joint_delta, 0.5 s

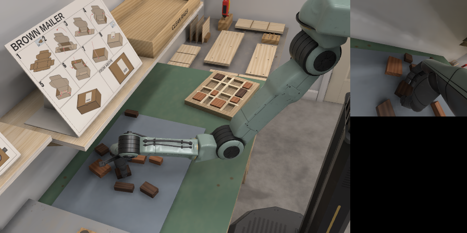R joints -32 32 74 -36 -96 72, 676 236 38, 0 1 -100, 69 -73 0, 36, tips 20 28 148, 30 83 150, 8 83 150, -14 49 71. Torso joints 621. Base. Camera 122 996 1050, 30 -71 -64, -93 -36 -3

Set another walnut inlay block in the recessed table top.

R511491573491446466485t502527492i499487497m500486495r500503496 B500500500
